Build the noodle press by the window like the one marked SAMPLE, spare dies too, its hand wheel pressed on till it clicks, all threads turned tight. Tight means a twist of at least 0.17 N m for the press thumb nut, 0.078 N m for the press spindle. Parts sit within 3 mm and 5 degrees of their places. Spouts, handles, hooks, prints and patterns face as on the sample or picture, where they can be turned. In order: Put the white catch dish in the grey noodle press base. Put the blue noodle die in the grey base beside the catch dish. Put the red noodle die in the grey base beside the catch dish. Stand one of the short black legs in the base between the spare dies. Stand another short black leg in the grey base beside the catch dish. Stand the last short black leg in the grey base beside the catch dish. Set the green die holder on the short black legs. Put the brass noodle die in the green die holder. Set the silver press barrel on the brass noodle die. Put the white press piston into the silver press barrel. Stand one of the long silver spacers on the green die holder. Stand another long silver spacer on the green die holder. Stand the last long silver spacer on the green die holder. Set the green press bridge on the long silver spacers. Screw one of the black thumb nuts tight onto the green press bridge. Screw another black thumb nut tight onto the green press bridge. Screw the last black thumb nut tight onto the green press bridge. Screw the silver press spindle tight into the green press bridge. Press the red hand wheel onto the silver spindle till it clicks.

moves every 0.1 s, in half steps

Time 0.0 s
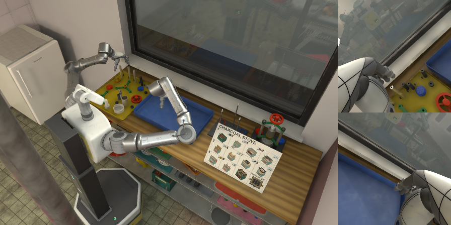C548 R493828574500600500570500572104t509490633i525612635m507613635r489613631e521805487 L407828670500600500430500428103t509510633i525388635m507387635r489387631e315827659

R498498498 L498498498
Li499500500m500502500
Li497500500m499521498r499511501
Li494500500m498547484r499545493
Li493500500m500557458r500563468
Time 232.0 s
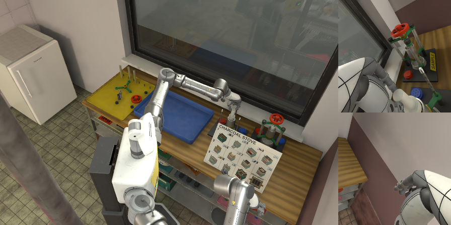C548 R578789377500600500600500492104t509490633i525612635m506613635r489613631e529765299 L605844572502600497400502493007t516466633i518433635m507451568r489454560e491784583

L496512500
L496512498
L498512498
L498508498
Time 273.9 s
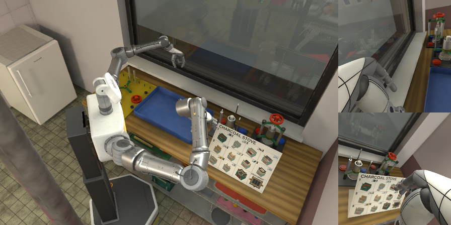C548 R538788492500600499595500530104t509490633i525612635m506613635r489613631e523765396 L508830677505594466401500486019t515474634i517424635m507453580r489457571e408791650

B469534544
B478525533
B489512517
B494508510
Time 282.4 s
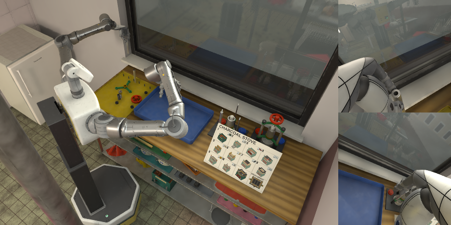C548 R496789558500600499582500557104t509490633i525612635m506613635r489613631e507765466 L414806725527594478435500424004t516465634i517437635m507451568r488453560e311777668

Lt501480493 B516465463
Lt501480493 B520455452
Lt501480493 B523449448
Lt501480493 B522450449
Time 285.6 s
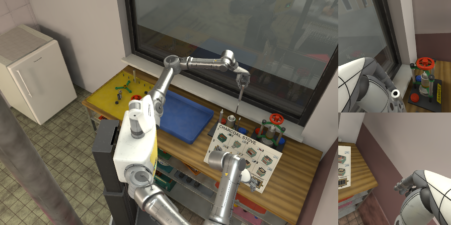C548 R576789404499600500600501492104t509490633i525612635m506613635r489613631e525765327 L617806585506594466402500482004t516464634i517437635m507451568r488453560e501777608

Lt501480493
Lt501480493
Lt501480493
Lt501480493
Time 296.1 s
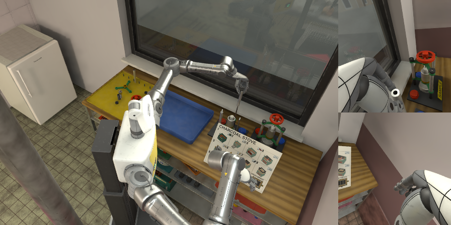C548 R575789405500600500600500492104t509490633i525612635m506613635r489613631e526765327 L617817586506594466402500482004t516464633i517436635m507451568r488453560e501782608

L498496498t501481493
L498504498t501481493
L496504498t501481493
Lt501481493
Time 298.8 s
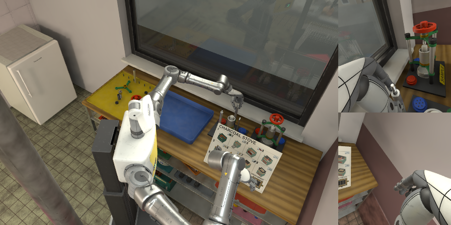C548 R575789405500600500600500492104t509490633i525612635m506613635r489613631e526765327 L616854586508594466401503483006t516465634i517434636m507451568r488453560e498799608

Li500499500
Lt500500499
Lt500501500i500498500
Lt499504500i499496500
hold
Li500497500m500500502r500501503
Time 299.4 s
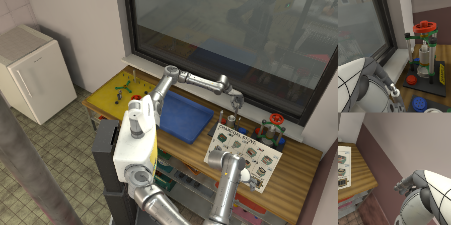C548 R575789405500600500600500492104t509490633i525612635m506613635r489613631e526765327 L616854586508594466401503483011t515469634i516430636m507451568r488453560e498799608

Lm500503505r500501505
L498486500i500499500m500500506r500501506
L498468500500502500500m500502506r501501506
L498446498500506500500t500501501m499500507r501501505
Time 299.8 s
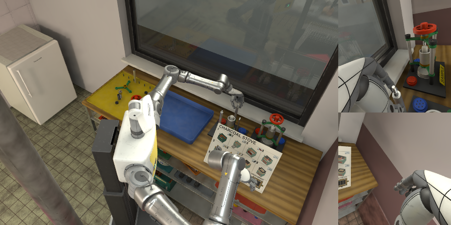C548 R575789405500600500600500492104t509490633i525612635m506613635r489613631e526765327 L616852586508594466401503484012t515470634i516429636m507453574r489455567e498797608

L496430496500508502500r500502504
L494422497502508504500
L494420499502510504500m500499502
L490434501500508502500t500504500i500496500r500500501
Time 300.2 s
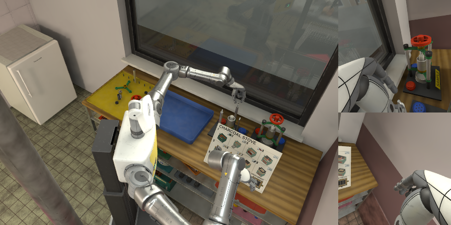C548 R575789405500600500600500492104t509490633i525612635m506613635r489613631e526765327 L616837586504594466401501490013t515471635i516428636m507453579r489457571e499789608

L488452501500506502500
L490472501
L494488499
hold
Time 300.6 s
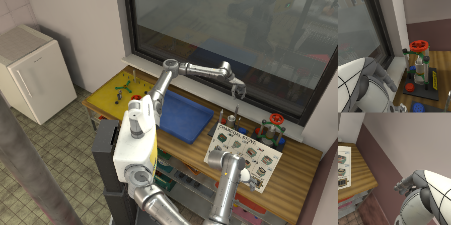C548 R575789405500600500600500492104t509490633i525612635m506613635r489613631e526765327 L614830586503594466400500492019t514474634i516425636m507453580r489457571e499786609

hold
hold
hold
B496503506
B487511519
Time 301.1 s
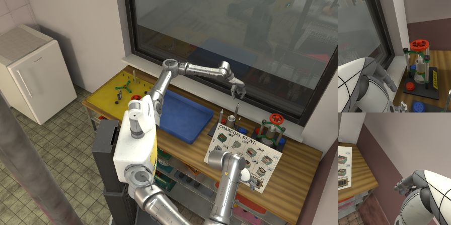C548 R576789406499600500600501493104t509490633i525612635m506613635r489613631e526765328 L612831588503594466400500491019t514474634i517425636m507453580r489457571e498786609

B475520536
B464528550
B456533561
B452536566
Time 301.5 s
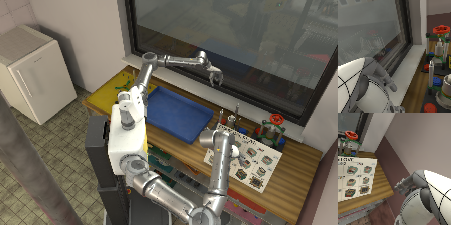C548 R566789441500600500600500509104t509490633i525612635m506613635r489613631e530765351 L574831626508594467403500476019t514474634i517424636m507453580r489457571e463785626

B452536566
L501496492 B458532559
B466526548
B476518534
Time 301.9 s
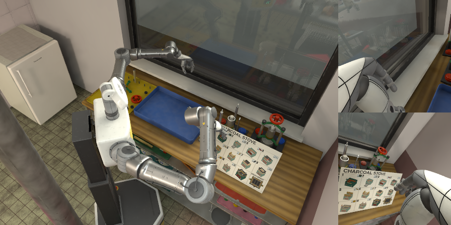C548 R551788474500600499597500525104t509490633i525612635m506613635r489613631e529765381 L529830658514594468408500461019t514474634i517424636m507453580r489457571e417786641

B488509517
B494507512
B492516521
B483529537
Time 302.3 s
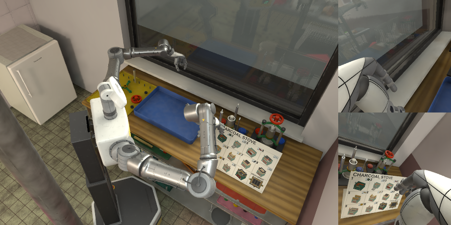C548 R550790483499600501595501530104t509490633i525612635m506613635r489613631e529766392 L517830666514594470410500456019t514474634i517424636m507453580r489457571e403786645

B475540551
B469547561
B467551566
B468549564
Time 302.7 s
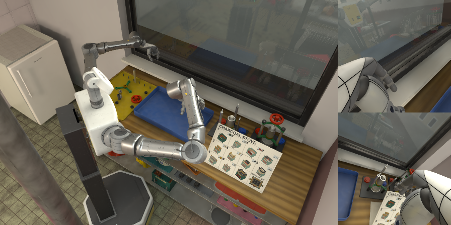C548 R524788526500600499588500547104t509490633i525612635m506613635r489613631e526765428 L460831700521594472420500440019t514474634i517424636m507453580r489457571e358785656

B472544558
B477535547
B485524532
B493511516
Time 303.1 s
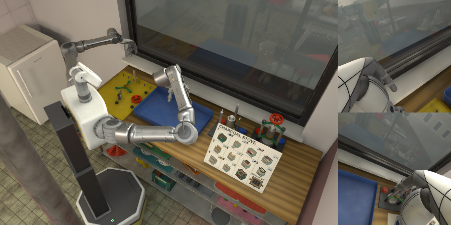C548 R507788550500600499582500557104t509490633i525612635m506613635r489613631e519766456 L423830715524594475428500431019t514474634i517424636m507453580r489457571e321786659

hold
hold
hold
hold
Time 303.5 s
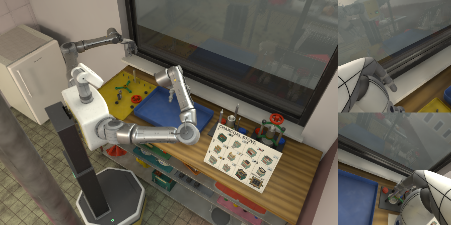C548 R510789549499600500582501557104t509490633i525612635m506613635r489613631e519766458 L424830714523594475428500431019t514474634i517424636m507453580r489457571e320786659

hold
hold
hold
hold
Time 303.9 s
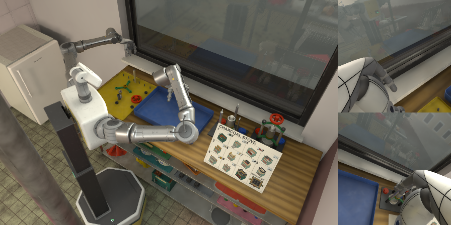C548 R508789550500600500582500557104t509490633i525612635m506613635r489613631e519765458 L423831715524594475428500431019t514474634i517424636m507453580r489457571e319786659

R503500494 L501512494
L496532496
L494556495
L495572493
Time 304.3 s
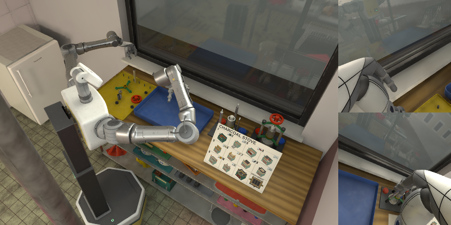C548 R508789549500600500582500557104t509490633i525612635m506613635r489613631e519765458 L423839714524594475428500431019t514474634i517424636m507453580r489457571e319789658

L497584492
L497590492502498500500
L497586492
L497576492
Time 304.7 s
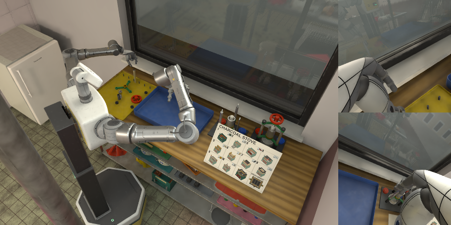C548 R508789550500600500582500557104t509490633i525612635m506613635r489613631e519765458 L422858713524594476428500430019t514474634i517424636m507453580r489457571e319798658

L497556494
L496538496
L498516496
hold
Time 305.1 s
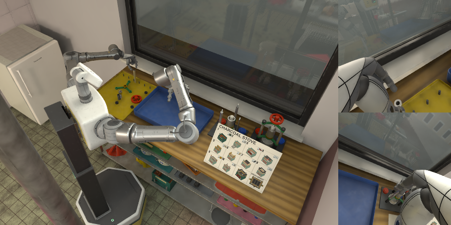C548 R508789550500600500582500557104t509490633i525612635m506613635r489613631e519765458 L422865713524594476428500430019t514474634i517424636m507453580r489457571e320803657

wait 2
L498498498
R498498498
L498498498
L498498500
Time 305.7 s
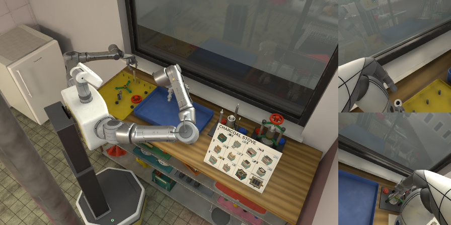C548 R508789550500600500582500557104t509490633i525612635m506613635r489613631e519765458 L422865713524594476428500430019t514474634i517424636m507453580r489457571e319803657

hold
hold
hold
L498508498
L498520498
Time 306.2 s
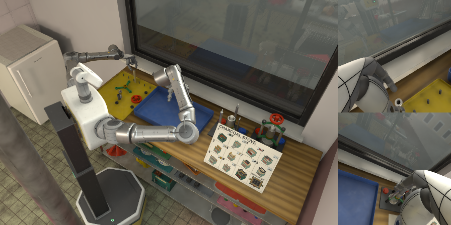C548 R508789550500600500582500557104t509490633i525612635m506613635r489613631e519765458 L421867713524594476428500430019t514474634i517424636m507453580r489457571e320804657

L500528498
L500528500
L498524500
L498522496t501496500i500502500
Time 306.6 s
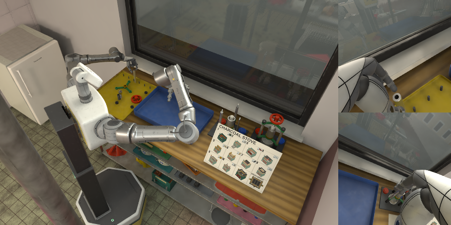C548 R508789550500600500582500557104t509490633i525612635m506613635r489613631e519765458 L422873714524594476428500430019t514474634i517425636m507453580r489457571e321808657

L498516496t501493500i500506500
L498508498
L500502498t501495500i500506500
Lt501495500i500506500
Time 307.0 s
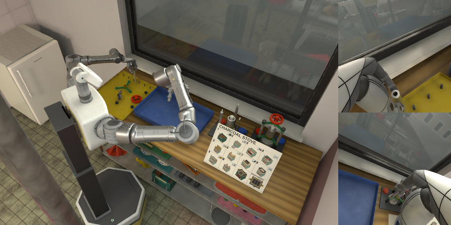C548 R508789550500600500582500557104t509490633i525612635m506613635r489613631e519765458 L422875713524594476428500430008t516467634i517431636m507453580r489457571e321810656

Li500506500
Lt501495500i501506500
Lt501495498i501506498
Lt501487495i502513495m500500497r500500497
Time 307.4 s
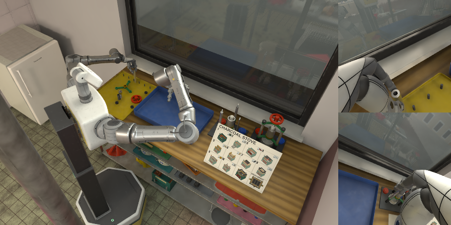C548 R508789550500600500582500557104t509490633i525612635m506613635r489613631e519765458 L422875713524594476428500430005t516465635i517435636m507453580r489457571e321810656

Lt502480492i503520492
Lt502478492i503520492m500500496r500500497
Lt502479493m500500497r500500497
L498492496t502479493m500500497r500500497
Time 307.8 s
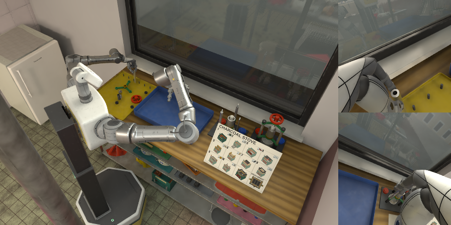C548 R508789550500600500582500557104t509490633i525612635m506613635r489613631e519765458 L422875713524594476428500430003t516464634i517436635m507452575r489456567e321810656

L498474496t502479493m500500497r500500497
L498452496t502479493m500500497r500499497
L501422494500498500500t502480493m500500497r500499497
L503398492498496500500t502480493m500500497r500499497e491440507
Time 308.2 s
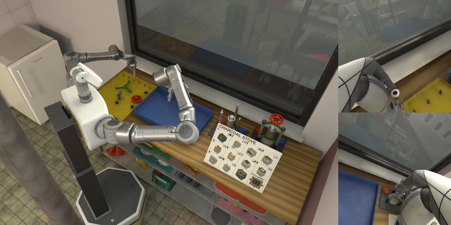C548 R508789550500600500582500557104t509490633i525612635m506613635r489613631e519765458 L422864713524594476429500429003t516464634i517436635m507452572r489455563e320804657

L503384490500496500500t502480493m500500497r500499497
L503380490500496500500t502479493m500500497
L503380488t502479493m500499497r500499499
L503380490500496500500t502480493r500499499
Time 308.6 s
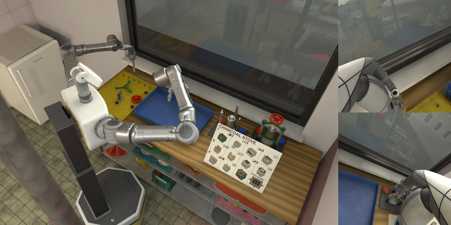C548 R508789550500600500582500557104t509490633i525612635m506613635r489613631e519765458 L423839711525594477431500428003t516464634i517436635m507451568r489454561e317790657

L503382490500496500500t502480493
L503382490498496500500t502480492
L501386490498496500500t502480492
L501394490500496500500t502480493
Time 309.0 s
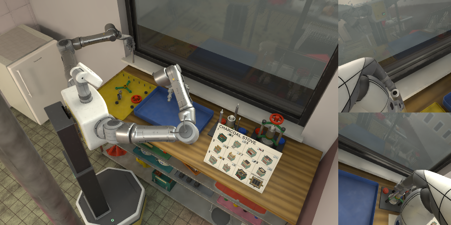C548 R508789550500600500582500557104t509490633i525612635m506613635r489613631e519765458 L423815710526594477434500425004t516463634i517436635m507451567r489454560e317778657

L501416492t502480493
L501442492t502480493
L500470496t502480493
Lt502480493
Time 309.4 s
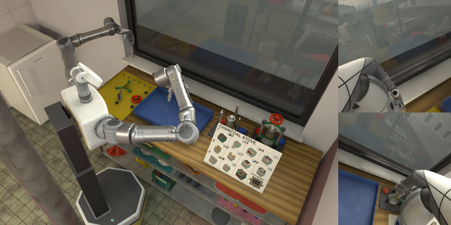C548 R508789550500600500582500557104t509490633i525612635m506613635r489613631e519765458 L424805710526594478434500425004t516464634i517436635m507451567r489454560e318774657

Lt502480493
Lt502480493
Lt502480493i504520492
Lt502480493
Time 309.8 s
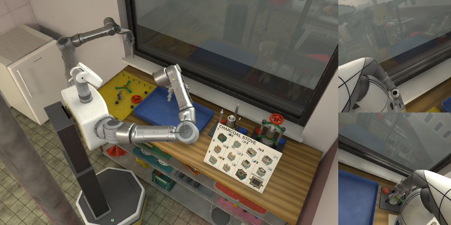C548 R508789550500600500582500557104t509490633i525612635m506613635r489613631e519765458 L424805710526594477434500425004t516464634i518436635m507451567r489454560e318775657

L499496494t501480493
Lt501480493
Lt502480493
Lt502480493
Lt502480493
Lt502480493
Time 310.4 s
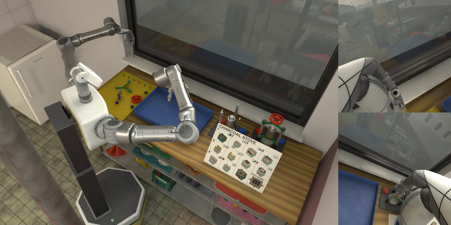C548 R508789550500600500582500557104t509490633i525612635m506613635r489613631e519765458 L424805709526594477434500425004t516464634i519436635m507451567r489454560e318774657

Lt502480493 B501496497
Lt502480493 B504485486
Lt502480493 B507470472
Lt503480493 B510456459
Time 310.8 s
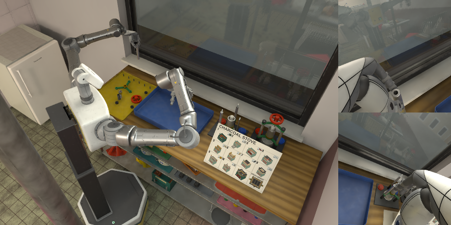C548 R513788542501600499584500554104t509490633i525612635m506613635r489613631e521765448 L435806705526594476431500427004t516464634i519436635m507451567r489454560e329774655

Lt503480493 B512447451
B512445449
B511449453
B509459462
